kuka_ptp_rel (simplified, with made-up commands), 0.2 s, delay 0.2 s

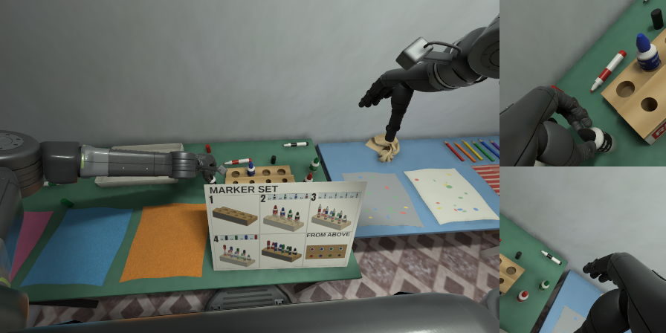R joints 65 69 -33 126 -107 98 -135, 395 -313 409, 0 0 -100, 100 0 0, 96, tips 15 -12 123, 21 106 124, 4 106 125, -13 107 122, -28 104 102. L joints 83 34 -118 99 34 -47 84, 497 113 83, 0 0 -100, -98 22 0, 17, tips 15 -32 125, 23 -64 125, 6 -64 125, -10 -40 66, -22 -40 60. Torso joints 396. Base. Head -4 52. Camera 67 -7 681, 61 -4 -79, -7 -100 0

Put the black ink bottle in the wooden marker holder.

R: PTP_REL {A1 0.00, A2 -0.05, A3 -0.03, A4 -0.07, A5 -0.05, A6 0.00, A7 -0.04}
L: PTP_REL {A1 -0.02, A2 -0.03, A3 0.01, A4 -0.08, A5 0.05, A6 0.04, A7 -0.06}
L: GRIP(0.0)
L: SET_thumb({thumb_x 0.0, thumb_y -0.3, thumb_z -1.6})
L: SET_index({index_x 0.5, index_y -1.4, index_z 0.1})
